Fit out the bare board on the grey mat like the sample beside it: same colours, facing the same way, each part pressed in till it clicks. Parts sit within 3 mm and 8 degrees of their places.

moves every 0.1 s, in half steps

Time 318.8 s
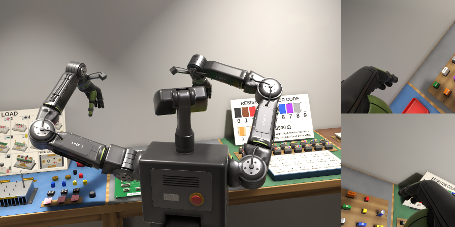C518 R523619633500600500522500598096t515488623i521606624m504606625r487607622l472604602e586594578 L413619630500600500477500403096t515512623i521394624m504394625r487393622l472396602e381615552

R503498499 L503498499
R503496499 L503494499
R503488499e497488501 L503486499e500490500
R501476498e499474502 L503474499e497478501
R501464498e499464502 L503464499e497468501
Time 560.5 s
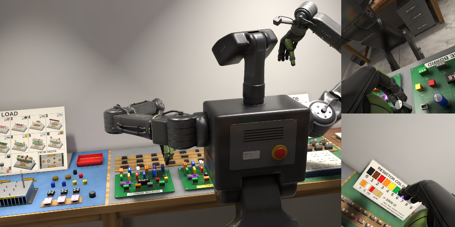C518 R614573624500600500487500599096t515488623i521606624m504606625r487607622l472604602e670571568 L487668604503600497462504592009t515465624i524442625m506440625r490457556l478458551e444610566

L487520480499548502500e511492512
L490522486500534500500e509494511
L494522491500518500500e506492506
L498516496e506498506
L501506498
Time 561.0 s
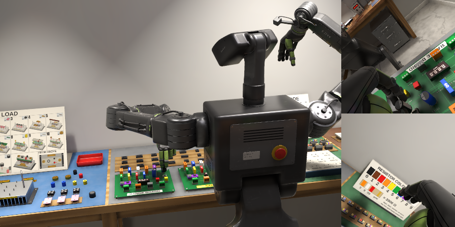C518 R614573624500600500487500599096t515488623i521606624m504606625r487607622l472604602e670571568 L484674601501600496488504599009t515465624i524442625m506440625r490457556l478458551e446608568

hold
hold
L498506499498494503500
L497516501495488504500
L498516499
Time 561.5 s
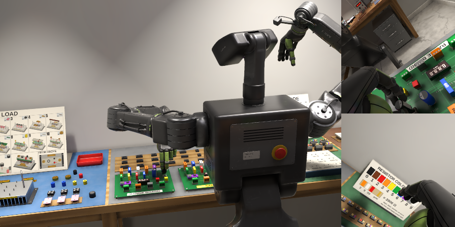C518 R614573624500600500487500599096t515488623i521606624m504606625r487607622l472604602e670571568 L484676601500600494484506598009t515465624i524442625m506440625r490457556l478458551e447609569

L498510499499496502500
L499508497
L499508497
L499512497t504477491i497512495
L498514499
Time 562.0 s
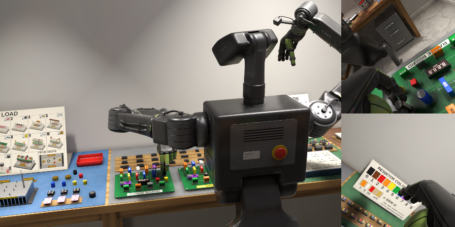C518 R614573624500600500487500599096t515488623i521606624m504606625r487607622l472604602e670571568 L484679601499600493482506598009t515465624i524442625m506440625r490457556l478458551e447611569

L498514499
hold
hold
L498510496500498500500t504473489i498514495m499512495
L498510496500496500500t505470487i497516494m499513494
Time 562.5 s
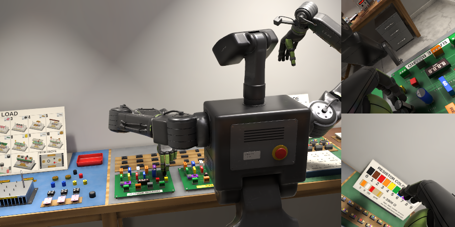C518 R615574624500600500487500599096t515488623i521606624m504606625r487607622l472604602e670571568 L484679601499600493481506598008t515465624i524442625m506441625r490457556l478458551e448611569

L497512498500506500500t505469486m499514494
L498512496500514500500
L498514496500508500500
L498516496500496500500
L497518498
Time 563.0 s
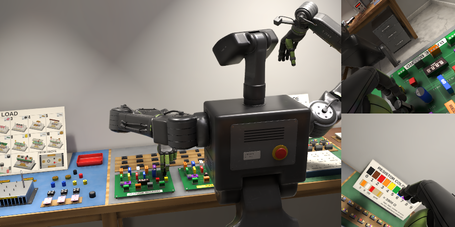C518 R615574624500600500487500599096t515488623i521606624m504606625r487607622l472604602e670571568 L484679601499600493485506599008t516464624i523441625m505441625r490457556l478458551e448611570

L495518497
L496518495t503470486m500514493
L498520496
hold
hold
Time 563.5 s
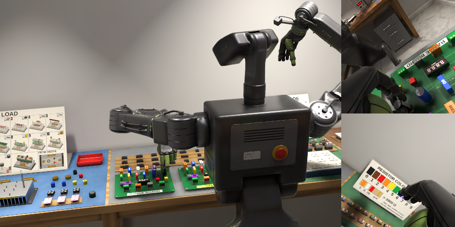C518 R615574624500600500487500599096t515488623i521606624m504606625r487607622l472604602e670571568 L484679601499600493484506598008t515463624i523441625m505440625r490457556l478458551e448612570

hold
L496516495t504468485i497517493m500516493
L493514496t504467484i497518493m500517492
L493514496500510500500
L498512496500516500500
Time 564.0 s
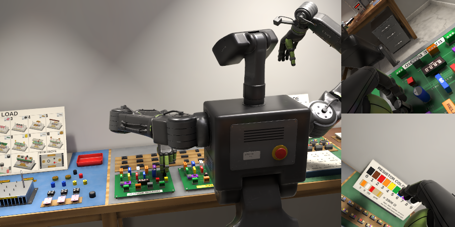C518 R614574624500600500487500599096t515488623i521606624m504606625r487607622l472604602e670571568 L484680601499600493488507599008t515464624i523442626m505440625r490457556l478458551e448612570

L498512496500508500500
L496514495500496500500e500500500
L496516495
hold
L496518495
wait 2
L498510496t502482494i499509497m500509497
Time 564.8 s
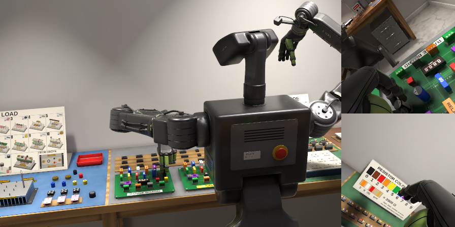C518 R615574624500600500487500599096t515488623i521606624m504606625r487607622l472604602e670571568 L484680601499600493488507599008t515464624i523442626m505440625r490457556l478458551e448611570

L498502496t499500500i500501500m500501500
L498496496t500502500i500498500m500498500
L498492496t500504500i499496500m500496500
L499490497t500508500i500491500m500491500r500501502l500501501
L499486497t500508500i500492500m501491500r500504504l501502505
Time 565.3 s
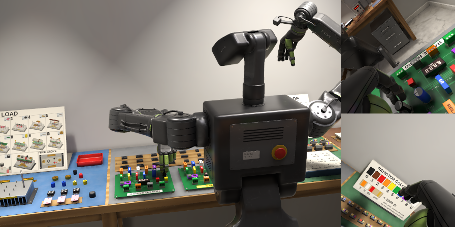C518 R614574624500600500487500599096t515488623i521606624m504606625r487607622l472604602e670571568 L484679601499600493488507599018t515469624i524437626m505435625r490457556l478458551e448611570

L499474497t500505500i500495500m501497500r500501505l500501503
L499456497i500499500r500501503l501501505e497476501
L501434498r500499504l501501504e496450499
L501416498m500501500e500432500
L499404497r500499503l500500502e499428494
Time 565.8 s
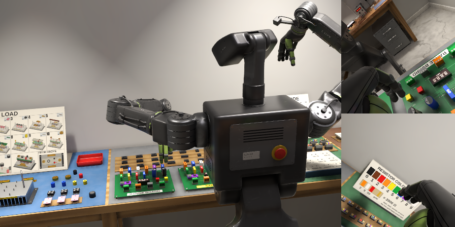C518 R614574624500600500487500599096t515488623i521606624m504606625r487607622l472604602e670571568 L484665601499600493488507599027t515474624i524432626m506432625r490459563l479461558e447600569

L497400498500500500500r500500502e503430495
L478414505l500500501e503440492
L459438511e502452489
L450466515r500501501e502474494
L450490515e499494497
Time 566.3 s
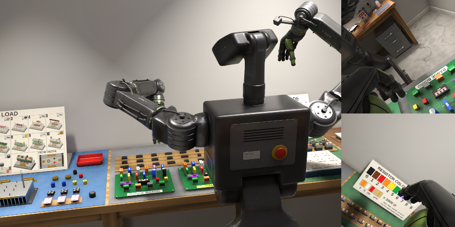C518 R614574624500600500487500599096t515488623i521606624m504606625r487607622l472604602e670571568 L476646603499600493488506599027t515474624i524432626m506432625r490459565l479461559e447586566

L462500511
L477500506
L490500501
hold
hold
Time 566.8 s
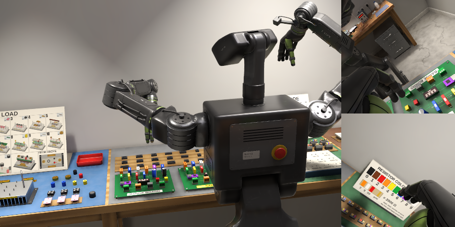C518 R614574624500600500487500599096t515488623i521606624m504606625r487607622l472604602e670571568 L471646605499600493488507599027t515474624i524432626m506432625r490460566l479461559e446586566

hold
hold
hold
hold
hold
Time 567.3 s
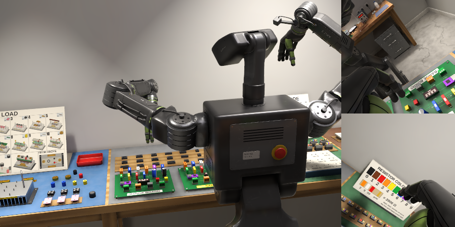C518 R614573624500600500487500599096t515488623i521606624m504606625r487607622l472604602e670571568 L471646605499600493488507599027t515474624i524432626m506432625r490460566l479461559e446586566

hold
hold
hold
hold
hold
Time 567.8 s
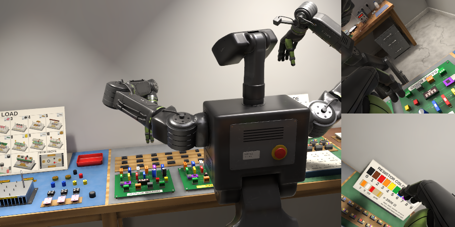C518 R614573624500600500487500599096t515488623i521606624m504606625r487607622l472604602e670571568 L471646605499600493488507599027t515474624i524432626m506432625r490460566l479461559e446586566

done
